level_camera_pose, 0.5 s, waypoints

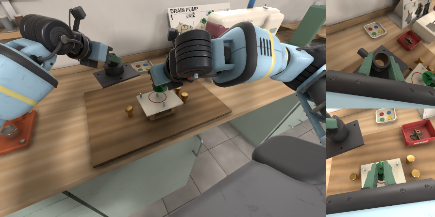R -11 263 399, -33 69 64, 89 0 46, 15. L -180 224 476, 30 60 74, 92 1 -39, 35. Base. Head -29 45. Camera 1306, 0 70 71, 100 0 0
R497566350467569564589500546015 L455556369530560574592501461035 B500500500 E500500

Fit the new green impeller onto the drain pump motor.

R495570350468569565590500544008 L455556369530560574592501461026
